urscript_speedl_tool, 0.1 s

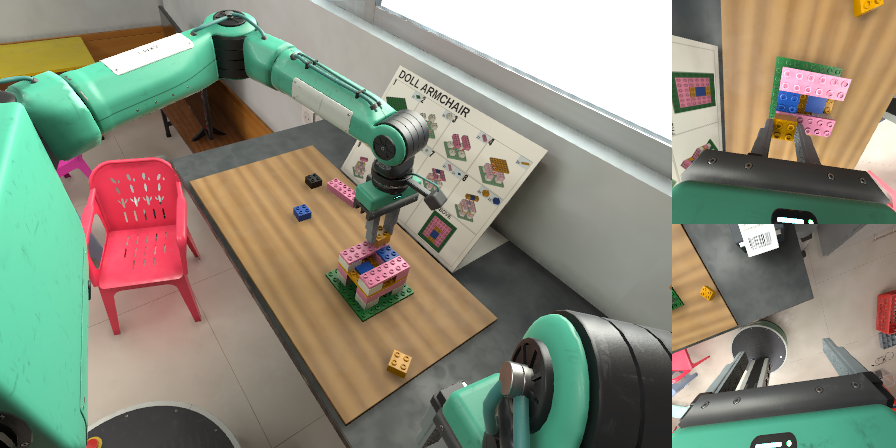R 138 374 71, 0 100 0, 39 0 -92, 110. L 125 527 539, 1 100 1, -83 1 -55, 31. Base. Camera 642, 5 69 72, 100 -8 0

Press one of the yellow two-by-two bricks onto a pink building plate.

speedl(in_tool([0.000, 0.000, 0.000, 0.00, 0.00, 0.00]), a=5) # right
rq_move(0) # right
speedl(in_tool([0.005, 0.003, 0.012, 0.00, 0.00, 0.00]), a=5) # left
rq_move(206) # left
set_base([0.000, 0.000, 0.00])
